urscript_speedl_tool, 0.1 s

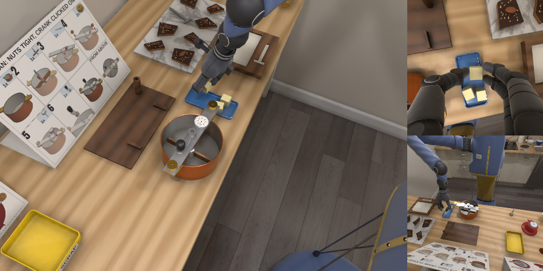R 61 827 728, -19 96 21, 61 -5 79, 26, tips 0 -23 176, 15 24 178, -15 27 178. Camera 901, 6 84 54, 100 -7 0

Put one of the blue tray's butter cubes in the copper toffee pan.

speedl(in_tool([0.026, -0.085, -0.145, 0.13, -0.01, -0.14]), a=5)
rq_move(237)
set_thumb([0.000, 0.000, 0.000])
set_index([0.000, 0.000, 0.000])
set_middle([0.000, 0.000, 0.000])
